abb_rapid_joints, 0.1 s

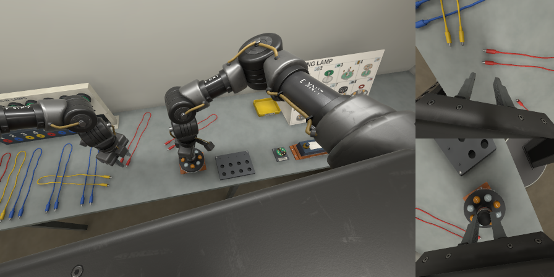R joints 79 2 -113 95 -68 -12 117, 424 -27 891, 0 0 -100, -91 41 0, 26. L joints 83 29 -120 98 -57 -10 33, 479 239 881, 0 0 -100, 83 -56 0, 41. Torso joints 865. Base. Head -15 60. Camera 115 -17 1544, 48 -13 -87, -26 -97 0
T_ROB_R: MoveAbsJ [79.3,1.6,-112.7,94.6,-67.8,-12.4,116.7], vmax, fine, tool0;
T_ROB_R: g_MoveTo 25.7;
T_ROB_L: MoveAbsJ [83.2,29.5,-120.0,98.0,-57.5,-10.0,33.4], vmax, fine, tool0;
T_ROB_L: g_MoveTo 40.5;
Set_torso [864.7];
Set_base [0.0,0.0,0.0];
Set_head [-15.0,59.9];

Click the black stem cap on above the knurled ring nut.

T_ROB_R: MoveAbsJ [79.2,1.5,-112.7,94.4,-67.8,-12.2,116.5], vmax, fine, tool0;
T_ROB_R: g_MoveTo 35.7;
T_ROB_L: MoveAbsJ [83.1,29.5,-120.0,97.9,-57.4,-10.0,33.3], vmax, fine, tool0;
Set_base [0.2,0.0,0.0];
